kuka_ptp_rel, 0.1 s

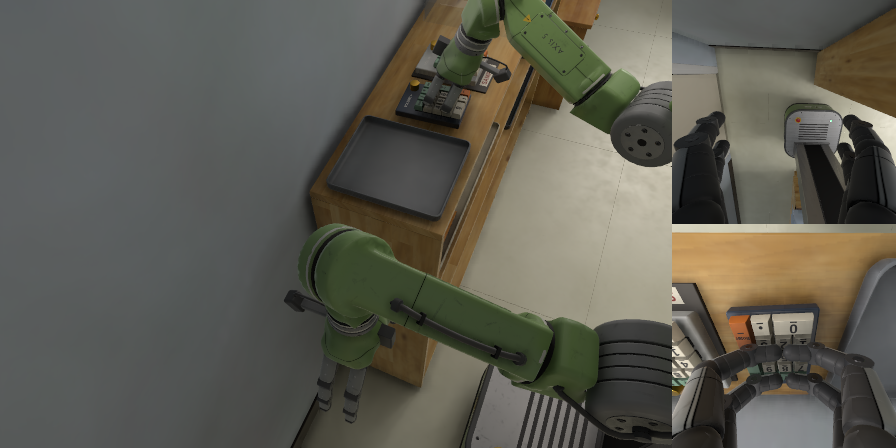R joints 19 -12 34 93 144 122 30, 493 -309 32, 31 0 -95, -1 100 -1, 0, tips 18 -9 126, 18 7 126, -18 9 130, -18 -9 130. L joints 7 -31 70 74 118 150 -159, 417 243 63, 0 0 -100, 0 -100 0, 126, tips 18 74 147, 18 -74 147, -18 -74 147, -18 74 147. Torso joints 761. Base. Camera 284 452 749, 31 -48 -82, -90 -43 -9

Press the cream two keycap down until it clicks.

R: PTP_REL {A1 -0.03, A2 -0.23, A3 0.93, A4 0.32, A5 -0.87, A6 1.50, A7 -0.74}
R: GRIP(0.0)
R: SET_thumb({thumb_x 0.0, thumb_y 1.4, thumb_z -0.7})
R: SET_index({index_x 0.0, index_y -2.1, index_z -1.2})
R: SET_middle({middle_x 0.0, middle_y -2.1, middle_z -1.2})
R: SET_ring({ring_x 0.0, ring_y 2.1, ring_z -1.2})
L: PTP_REL {A1 0.07, A2 -0.14, A3 0.04, A4 0.13, A5 0.03, A6 0.00, A7 -0.05}
